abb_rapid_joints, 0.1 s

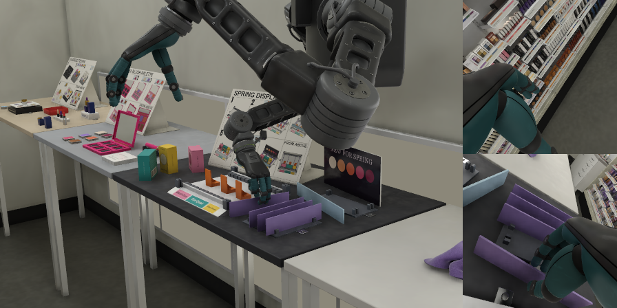R joints -34 40 -8 123 65 -77 -90, 186 -219 41, -1 0 -100, -31 95 1, 20, tips 15 29 124, 24 64 126, 6 65 125, -10 40 66. L joints 33 61 -11 132 58 -98 42, 460 301 433, 0 0 -100, -100 0 0, 96, tips 15 12 123, 21 -106 124, 4 -106 125, -12 -107 122. Torso joints 531. Base. Camera 398 1477 617, -8 -97 -25, -100 9 -4
T_ROB_R: MoveAbsJ [-34.2,39.7,-8.0,122.7,65.0,-76.7,-89.6], vmax, fine, tool0;
T_ROB_R: g_MoveTo 20.3;
T_ROB_R: Set_thumb [15.2,28.9,124.4];
T_ROB_R: Set_index [23.7,63.9,125.6];
T_ROB_R: Set_middle [6.4,64.5,125.1];
T_ROB_R: Set_ring [-9.8,40.0,65.8];
T_ROB_L: MoveAbsJ [32.5,61.3,-11.5,132.1,58.1,-97.8,41.7], vmax, fine, tool0;
T_ROB_L: g_MoveTo 96.0;
T_ROB_L: Set_thumb [15.1,12.0,123.1];
T_ROB_L: Set_index [21.1,-105.7,124.2];
T_ROB_L: Set_middle [4.0,-106.2,125.3];
T_ROB_L: Set_ring [-12.5,-106.9,121.5];
Set_torso [531.0];
Set_base [0.0,0.0,0.0];

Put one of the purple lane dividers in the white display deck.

T_ROB_R: g_MoveTo 10.0;
T_ROB_R: Set_thumb [15.2,33.9,124.4];
T_ROB_R: Set_index [23.7,57.9,125.6];
T_ROB_R: Set_middle [6.3,59.5,125.1];
T_ROB_R: Set_ring [-9.9,40.0,65.9];
